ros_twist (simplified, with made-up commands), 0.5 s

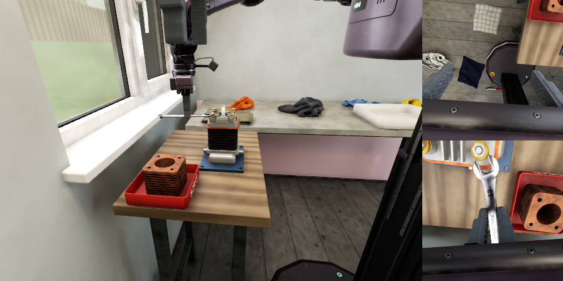R 542 -142 190, 0 0 -100, -19 98 0, 13. L 434 227 399, 0 0 -100, 0 -100 0, 110. Base. Camera 369 512 383, 14 -91 -40, -99 -14 -2

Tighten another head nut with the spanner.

right_twist: {linear: {x: -0.021, y: 0.001, z: 0.065}, angular: {x: 0.00, y: 0.00, z: 0.23}}
right_gripper: {position: 0.000}
left_twist: {linear: {x: 0.001, y: 0.000, z: 0.000}, angular: {x: 0.00, y: 0.00, z: 0.00}}
left_gripper: {position: 0.110}
cmd_vel: {linear: {x: 0.000, y: 0.000}, angular: {z: 0.000}}
